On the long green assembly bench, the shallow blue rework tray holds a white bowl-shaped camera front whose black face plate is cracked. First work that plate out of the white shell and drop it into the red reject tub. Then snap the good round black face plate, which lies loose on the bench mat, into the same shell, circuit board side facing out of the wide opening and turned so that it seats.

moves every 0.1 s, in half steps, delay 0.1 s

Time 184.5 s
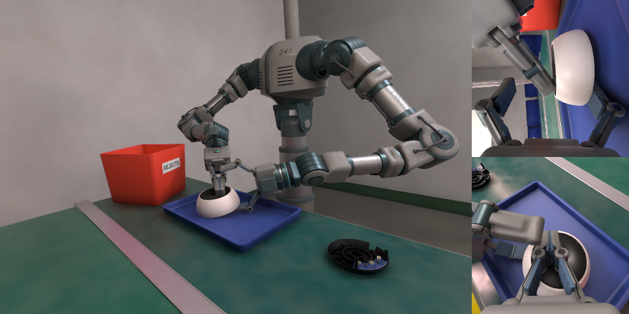C512 R487551396506554416400500493000e452518515 L491552397402519506519598500096e623534405

R495544513
R497544512
R502544510
R505544506
R506544504
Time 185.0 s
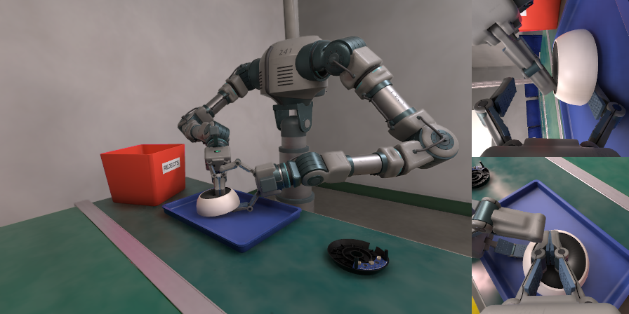C512 R487551397505555417400499493000e452519515 L491552397402519506519598499096e623534405

R507544501
R506544499
R505544498
hold
hold
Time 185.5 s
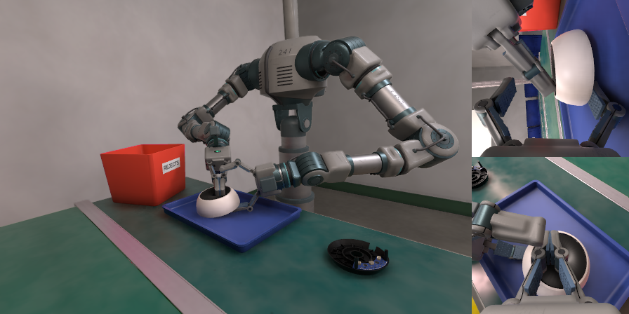C512 R487551396505555417400499494000e452519514 L491552397402519506519598499096e623534404

hold
R503538503
R502532504
R501522506
R500510509
R500498509e491484495
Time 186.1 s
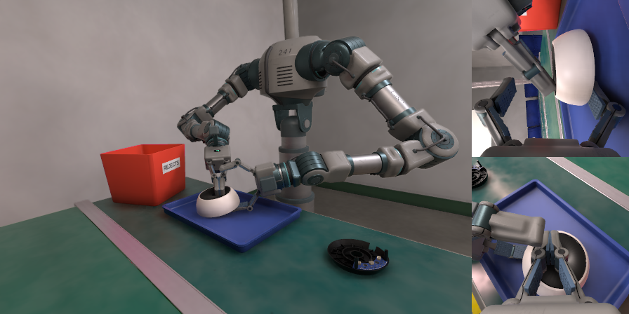C512 R486551396505557418400500494000e452518514 L491551397402519506519598499096e623534405

R501490508
R505486515
R507486525
R506490532
R506496537
